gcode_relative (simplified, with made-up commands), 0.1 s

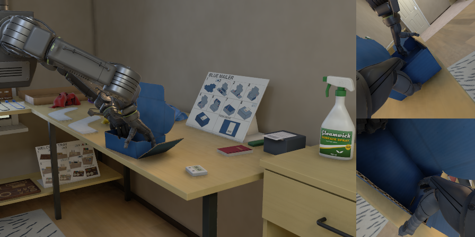R 492 -100 32, -25 -24 -94, 96 5 -27, 81, tips 12 -19 99, 18 96 100, 7 99 100, -13 93 101, -24 90 84. L 502 94 18, 2 -17 -99, -14 98 -17, 7, tips 12 -32 102, 18 -51 105, 3 -52 104, -10 -52 102, -23 -68 92. Base. Camera -225 -1433 478, 55 81 -21, 83 -56 0

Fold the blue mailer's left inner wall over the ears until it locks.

T2 G91 G1 X-0.2 Y1.7 Z-0.3 A-0.2 B-0.1 C0.0 S10.4
T2 M100 (index) 0.2 -1.1 0.2
T2 M100 (middle) 0.0 -1.4 0.2
T2 M100 (ring) 0.0 -1.2 0.1
T2 M100 (little) 0.0 -1.0 0.0
